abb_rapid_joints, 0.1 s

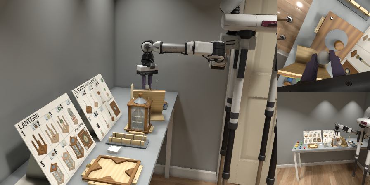R joints -91 109 91 89 71 89 -132, 630 385 251, 0 0 -100, 72 69 0, 26. Torso joints 674. Base. Camera 332 1921 672, 21 -94 -28, -97 -23 3
MoveAbsJ [-90.7,108.7,91.3,89.4,71.1,88.9,-131.9], vmax, fine, tool0;
g_MoveTo 26.2;
Set_torso [674.4];
Set_base [0.0,0.0,0.0];

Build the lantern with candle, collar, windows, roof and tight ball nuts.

MoveAbsJ [-90.7,109.8,95.0,82.4,69.8,88.1,-150.0], vmax, fine, tool0;
g_MoveTo 18.4;
Set_base [0.0,0.2,0.0];
